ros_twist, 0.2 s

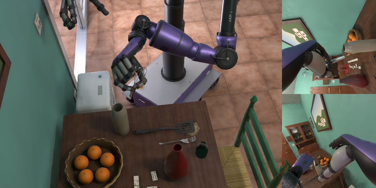R 638 -68 479, 23 83 -50, 95 -9 28, 168, tips 26 -19 216, 37 182 218, 7 183 219, -22 184 213, -49 181 180. L 762 326 314, 41 79 -45, -91 32 -27, 2, tips 30 -61 195, 33 -99 198, 11 -79 110, -18 -75 98, -39 -73 89. Camera 1393 1000 1460, -43 -44 -79, -65 76 -7

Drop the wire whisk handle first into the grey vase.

right_twist: {linear: {x: 0.000, y: 0.000, z: 0.000}, angular: {x: 0.00, y: 0.00, z: 0.00}}
right_gripper: {position: 0.168}
right_thumb: {thumb_x: 0.000, thumb_y: 0.000, thumb_z: 0.000}
right_index: {index_x: 0.000, index_y: 0.000, index_z: 0.000}
right_middle: {middle_x: 0.000, middle_y: 0.000, middle_z: 0.000}
right_ring: {ring_x: 0.000, ring_y: 0.000, ring_z: 0.000}
right_little: {little_x: 0.000, little_y: 0.000, little_z: 0.000}
left_twist: {linear: {x: 0.175, y: -0.104, z: 0.108}, angular: {x: 0.56, y: 0.16, z: -0.43}}
left_gripper: {position: 0.000}
left_thumb: {thumb_x: 0.000, thumb_y: 0.000, thumb_z: 0.000}
left_index: {index_x: 0.000, index_y: 0.000, index_z: 0.000}
left_middle: {middle_x: 0.000, middle_y: 0.000, middle_z: 0.000}
left_ring: {ring_x: 0.000, ring_y: 0.000, ring_z: 0.000}
left_little: {little_x: 0.000, little_y: 0.000, little_z: 0.000}
